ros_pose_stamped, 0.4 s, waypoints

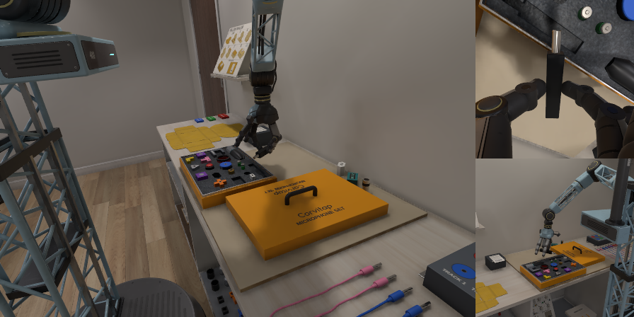R 639 199 869, -1 1 -100, -63 78 2, 19, tips 0 -23 176, 30 114 166, 0 19 178, -30 113 166. Base. Camera 353 -745 1242, 17 91 -39, 97 -22 -9
pose: {position: {x: 0.6391, y: 0.1989, z: 0.8693}, orientation: {x: 0.335, y: -0.942, z: -0.008, w: 0.001}}
gripper: {position: 0.0188}
thumb: {thumb_x: 0.0000, thumb_y: -0.0234, thumb_z: 0.1756}
index: {index_x: 0.0303, index_y: 0.1138, index_z: 0.1657}
middle: {middle_x: 0.0000, middle_y: 0.0187, middle_z: 0.1778}
ring: {ring_x: -0.0303, ring_y: 0.1131, ring_z: 0.1661}
base: {forward: 0.0000, left: 0.0000, turn_left: 0.000}

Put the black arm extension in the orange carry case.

pose: {position: {x: 0.6076, y: 0.1675, z: 0.8687}, orientation: {x: 0.647, y: -0.762, z: -0.005, w: 0.005}}
gripper: {position: 0.0038}
thumb: {thumb_x: 0.0000, thumb_y: -0.0213, thumb_z: 0.1749}
index: {index_x: 0.0303, index_y: 0.1134, index_z: 0.1660}
middle: {middle_x: 0.0000, middle_y: 0.0140, middle_z: 0.1763}
ring: {ring_x: -0.0303, ring_y: 0.1138, ring_z: 0.1657}
base: {forward: 0.0001, left: 0.0000, turn_left: 0.000}
